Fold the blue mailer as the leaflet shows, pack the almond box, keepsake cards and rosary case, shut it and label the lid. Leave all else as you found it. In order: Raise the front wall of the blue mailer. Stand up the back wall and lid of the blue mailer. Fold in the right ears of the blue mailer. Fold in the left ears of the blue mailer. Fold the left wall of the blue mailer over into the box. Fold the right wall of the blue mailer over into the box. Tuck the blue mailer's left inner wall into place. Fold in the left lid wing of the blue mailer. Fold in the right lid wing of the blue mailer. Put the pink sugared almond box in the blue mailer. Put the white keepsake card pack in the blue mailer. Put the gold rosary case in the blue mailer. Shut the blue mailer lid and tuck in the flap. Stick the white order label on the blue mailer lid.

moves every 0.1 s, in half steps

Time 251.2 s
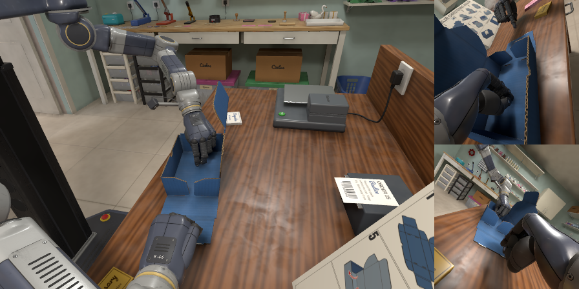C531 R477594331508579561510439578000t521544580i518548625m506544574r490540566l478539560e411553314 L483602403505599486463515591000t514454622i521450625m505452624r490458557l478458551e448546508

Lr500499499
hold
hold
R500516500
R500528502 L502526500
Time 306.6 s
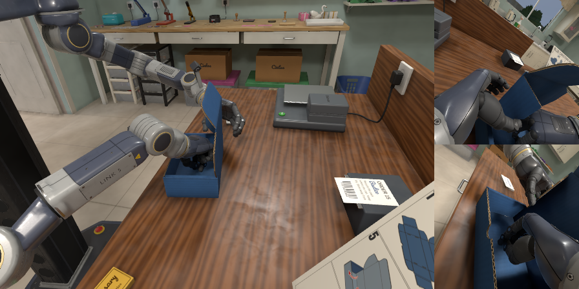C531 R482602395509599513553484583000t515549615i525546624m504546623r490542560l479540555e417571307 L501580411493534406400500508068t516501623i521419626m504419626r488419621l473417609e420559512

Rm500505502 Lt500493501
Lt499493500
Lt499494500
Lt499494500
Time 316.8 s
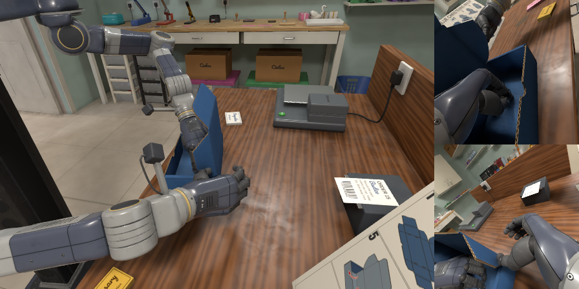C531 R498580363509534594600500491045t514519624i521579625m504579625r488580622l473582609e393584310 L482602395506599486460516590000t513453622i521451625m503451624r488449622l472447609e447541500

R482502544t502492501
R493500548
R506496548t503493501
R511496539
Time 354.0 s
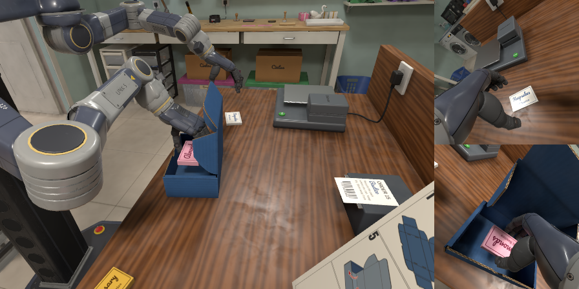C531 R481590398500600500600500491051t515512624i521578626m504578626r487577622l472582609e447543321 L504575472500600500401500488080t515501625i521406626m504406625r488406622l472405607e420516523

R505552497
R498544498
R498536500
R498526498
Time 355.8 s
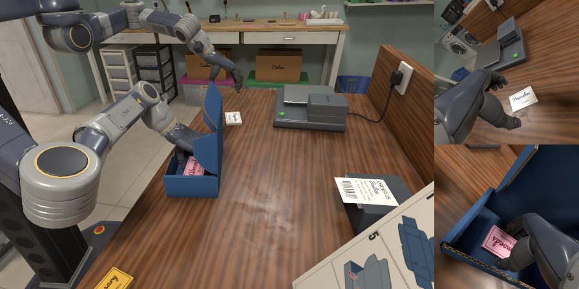C531 R482602397500600500600500491056t515509624i521580626m504579625r487580622l472584609e444550321 L504575472500600500401500488080t515501625i521406626m504406625r488406622l472405607e421516523

Rt500494500i500507500m500509500r500509500l500505500
Rt500496500m500509500
Rt500499500m500508500
Rt500502500m499505500r501501500
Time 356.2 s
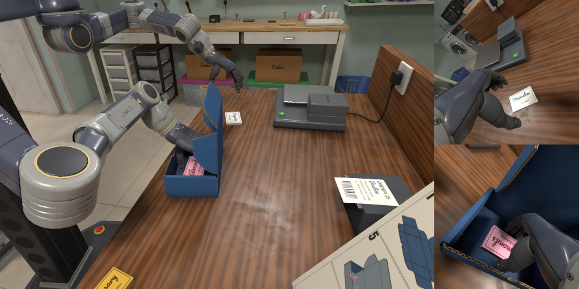C531 R482602397500600500600500491067t515505624i521586626m504589625r487588622l472589609e444550321 L504575472500600500401500488080t515501625i521406626m504406625r488406622l472405607e421516523

hold
hold
Rm499500500
R498486498m500499500
R498462498e509478497
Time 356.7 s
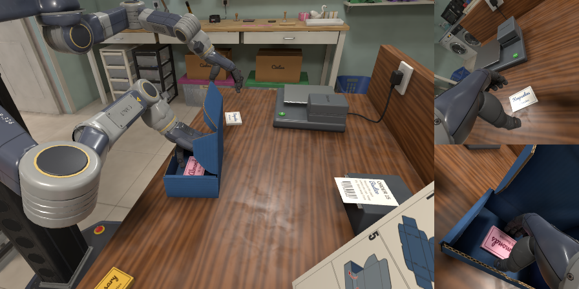C531 R482600397500600500600500491066t515507624i521587626m503589625r488588622l472589609e445549321 L504575472500600500401500488080t515501625i521406626m504406625r488406622l472405607e420516523

R494440497m501498500
R488428498m500498500
R476426498m500498500
R462428495e510470502
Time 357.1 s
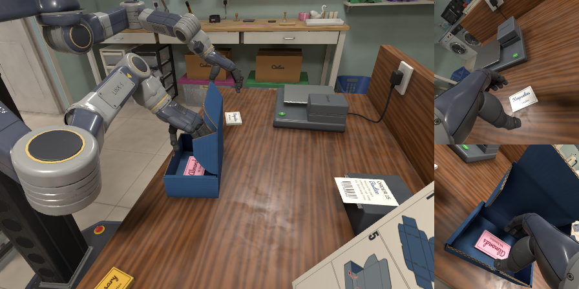C531 R478584397500600500600500491065t515507624i521587626m504587625r488588622l472589609e447543321 L504575472500600500401500488080t515501625i521406626m504406625r488406622l472405607e420516523

R451438489e507472495
R441452477e500482488
R442466459e491486472
R450478440e480470442
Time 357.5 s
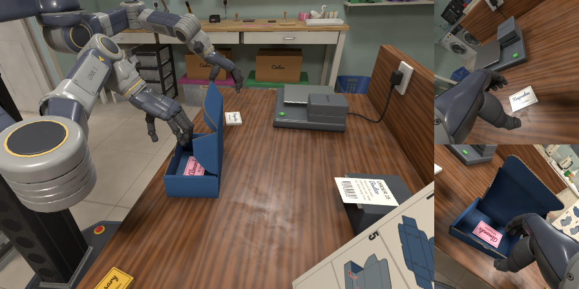C531 R466574391501600500600499491065t515507624i521587626m504587625r488588622l472589609e447538317 L504575472500600500401500488080t515501625i521406626m504406625r488406622l472405607e420516523

R459486422e462470418
R470490409e442490406
R474492406e426500405
R475492404e407500404
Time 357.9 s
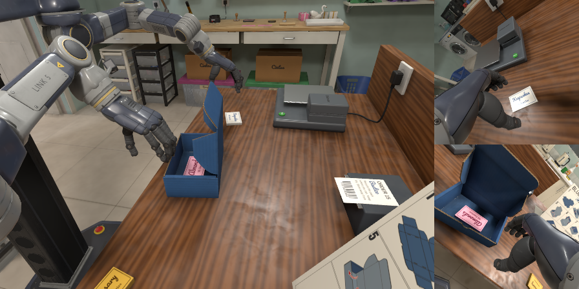C531 R459572371500600500600500491065t515507624i521587626m504587625r488588622l472589609e434535298 L504575472500600500401500488080t515501625i521406626m504406625r488406622l472405607e421516523

R479494427
R488498467
hold
hold
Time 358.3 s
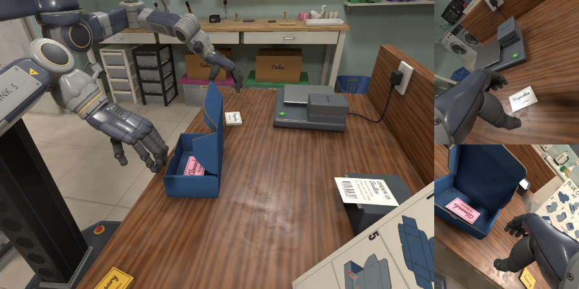C531 R457572364500600500600500491065t515507624i521587626m504587625r488588622l472589609e423535289 L504575472500600500401500488080t515501625i521406626m504406625r488406622l472405607e421516523

hold
hold
R487500459500508500500t500497500i500504500m500503500r500503500l500503499 L510534502500504500500
R475502422500516500500 L525570507500508500500e517540495
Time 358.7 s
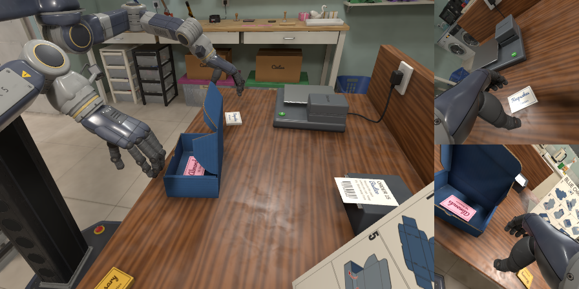C531 R455572358500600500599500487068t515505625i521589626m504588625r488589622l472591609e419535287 L506581472499600500400499491080t515501625i521406626m504406625r488406622l472405607e421518523

R471504412500518500500t500497500m500503500e388506445 L528580505500510500500e518544491
R473504412500518500500e378502454 L523574506500508498500e516544491
R473504412500518500500e370506466 L515566505500506498500e512540492
R471504412500518500500e365508482 L509558504e508536489
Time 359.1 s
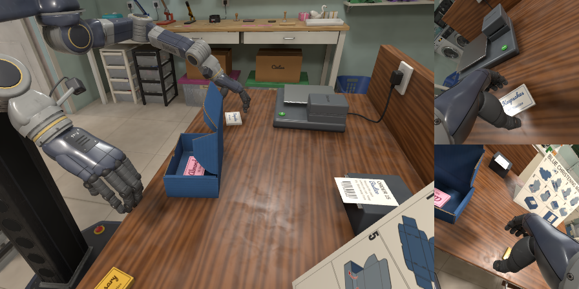C531 R449573338500600500596500473072t515504625i521590626m504590625r488591622l472592608e392537277 L511597473499600500400499496080t515501625i521406626m504406625r488406622l472405607e424527521

R471504413500518500500e367506496 L504546501e506530491
R473504414498518500500e371504507 L500536500e505522495
R473504412498518500500e379504519 L500520500e503512496
R474504418500518500500e395504528 L500506500
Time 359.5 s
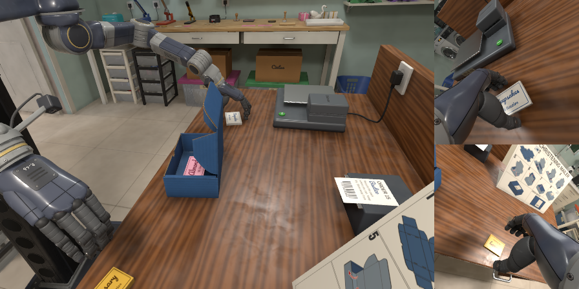C531 R443574319500600500592500460072t515504625i521590626m504590625r488591622l472592608e362538279 L512603473500600501400500496079t515501625i521406626m504407625r488406622l472405607e425532520

R485502450500512500500 L498504500
R495500485
L498504500500502502500m501499501
hold
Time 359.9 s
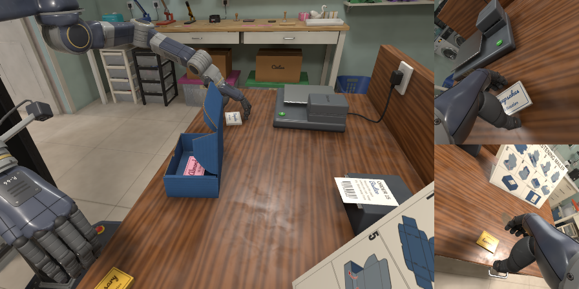C531 R442574315500600500590500457072t515504625i521590626m504590625r488591622l472592608e354539282 L512603473501600501400501497080t515501625i521406626m504407625r488406622l472405607e425532520

Lm501497501
hold
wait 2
R502498502
Lm501496501
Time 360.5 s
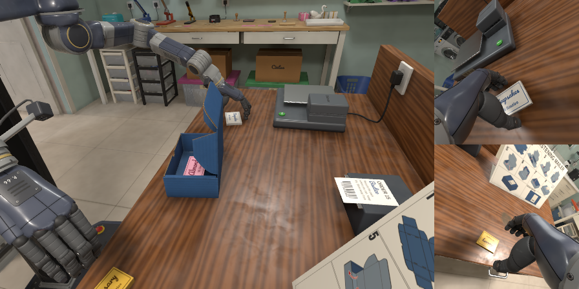C531 R442574315500600500590500457072t515504625i521590626m504590625r488591622l472592608e355539281 L512603473501600501400501497080t515501625i521406626m504407625r488406622l472405607e425532520

hold
R498500500
Lm501496500
Lt500496500i500503500m500504500r500504500l500502501
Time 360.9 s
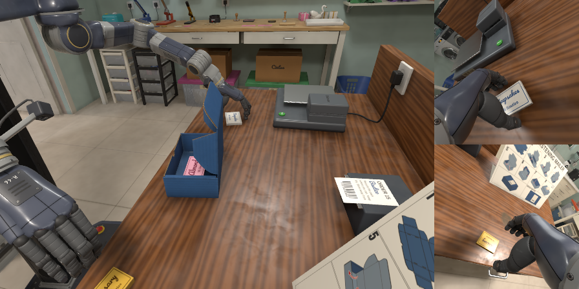C531 R442574315500600500590500457072t515504625i521590626m504590625r488591622l472592608e355539281 L512603473501600501400501497080t515501625i521406626m504406625r488406622l472405607e425532520

Lm500505500
Lt500496500i500503500r500505500l500503501
Lt500496500i500503500m500505501r500505500l500504501
Lt500495500r500505500l500504501
